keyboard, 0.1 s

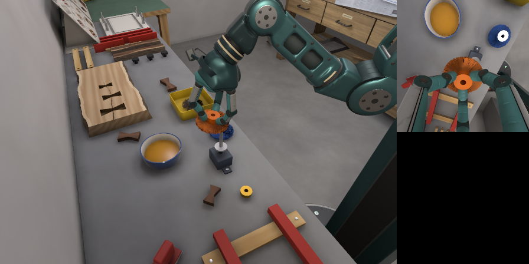R 19 386 470, -10 99 2, 97 10 21, 26, tips 0 -21 152, 20 11 152, -18 11 152. Base. Camera 1430, -3 68 73, 100 4 0

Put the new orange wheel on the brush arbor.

> d6 f6 w6 e1 l1 x15
